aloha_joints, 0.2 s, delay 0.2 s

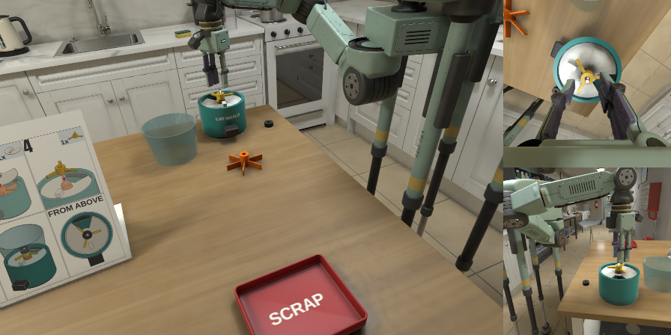R joints 74 115 -72 103 -61 100 -13, 651 -115 165, 0 0 -100, 75 -66 0, 41. Torso joints 597. Base. Camera 536 840 481, 3 -83 -56, -100 1 -7
[1.283, 2.014, -1.256, 1.794, -1.058, 1.748, -0.223, 0.34, 0.597, 0.000, 0.000, 0.000]

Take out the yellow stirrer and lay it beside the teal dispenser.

[1.288, 1.991, -1.279, 1.829, -1.083, 1.719, -0.212, 0.34, 0.597, 0.000, 0.000, 0.000]
